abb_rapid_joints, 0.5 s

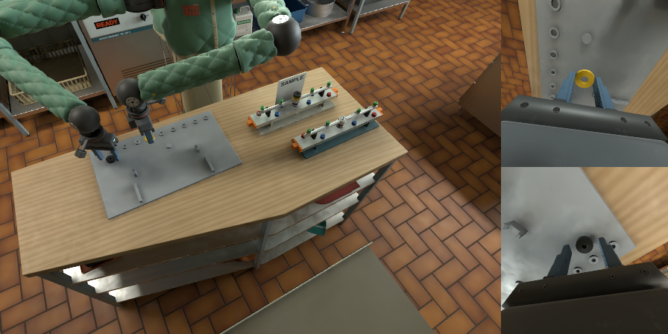R joints 100 81 -114 119 84 -77 -120, 604 -505 36, 0 0 -100, -36 -93 0, 52. L joints 98 -5 -101 90 98 -78 12, 616 -339 112, 0 0 -100, 99 15 0, 34. Torso joints 630. Base. Camera 1357 -246 938, -50 22 -84, 33 94 5
T_ROB_R: MoveAbsJ [100.2,80.7,-113.8,118.8,84.3,-77.1,-120.3], vmax, fine, tool0;
T_ROB_R: g_MoveTo 51.5;
T_ROB_L: MoveAbsJ [97.9,-5.1,-101.3,90.2,97.6,-77.6,12.3], vmax, fine, tool0;
T_ROB_L: g_MoveTo 34.3;
Set_torso [629.9];
Set_base [0.0,0.0,0.0];

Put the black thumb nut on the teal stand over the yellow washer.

T_ROB_R: MoveAbsJ [99.2,80.5,-114.0,118.6,83.6,-76.1,-120.2], vmax, fine, tool0;
T_ROB_L: g_MoveTo 0.0;
Set_base [0.0,-0.1,0.0];
